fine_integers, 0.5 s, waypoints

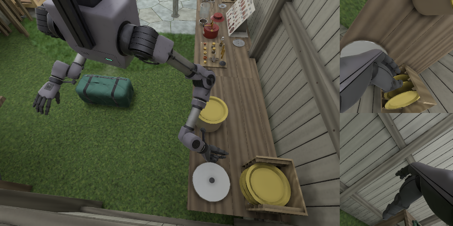R 284 -303 1094, 52 -19 -83, 84 26 47, 96, tips 15 -12 123, 26 105 124, 5 106 125, -16 106 122, -40 102 103. L 173 679 989, -14 99 -9, -1 9 100, 19, tips 15 -30 124, 22 -64 125, 5 -64 126, -11 -40 66, -27 -37 59. Base. Camera 514 510 1867, -47 -19 -86, -35 94 -2
28420,-30278,109420,16117,20048,2497,9600,1505,-1220,12302,2593,10550,12441,500,10637,12530,-1611,10626,12172,-3973,10206,10316,17297,67876,98927,1508,-22452,-20484,1859,1476,-3000,12430,2193,-6355,12541,500,-6362,12568,-1134,-4042,6566,-2701,-3744,5941,0,0,0

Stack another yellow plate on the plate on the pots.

28450,-30281,109427,16118,20041,2491,9600,1499,-1201,12307,2591,10539,12445,500,10631,12533,-1610,10615,12175,-3972,10200,10320,24365,77856,98510,-110,-23384,-21084,1813,1491,-3074,12455,2239,-6289,12549,500,-6367,12565,-1158,-4076,6539,-2724,-3739,5950,-18,2,0
